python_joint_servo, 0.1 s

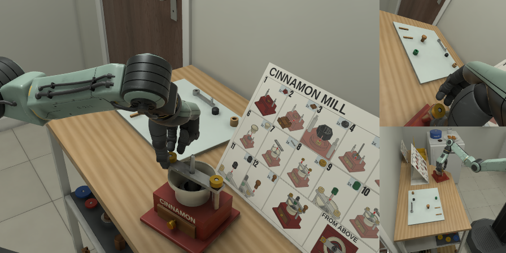R joints 65 54 56 39 -107 -79, 471 -545 147, 0 0 -100, 89 46 0, 37, tips 20 28 148, 31 84 150, 9 84 149, -13 49 80. Torso joints 588. Base. Camera 47 -1087 668, 55 63 -55, 75 -66 0
arm.servo_j([1.132, 0.943, 0.978, 0.683, -1.876, -1.385])
arm.gripper.move(0.037)
arm.move_thumb(0.020, 0.028, 0.148)
arm.move_index(0.031, 0.084, 0.150)
arm.move_middle(0.009, 0.084, 0.149)
arm.move_ring(-0.013, 0.049, 0.080)
torso.move(0.588)
base.move(0.000, 0.000, 0.000)

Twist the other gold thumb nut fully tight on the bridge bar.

arm.servo_j([1.133, 0.939, 0.986, 0.683, -1.875, -1.384])
arm.move_thumb(0.019, 0.028, 0.148)
arm.move_middle(0.009, 0.085, 0.150)
arm.move_ring(-0.013, 0.049, 0.079)
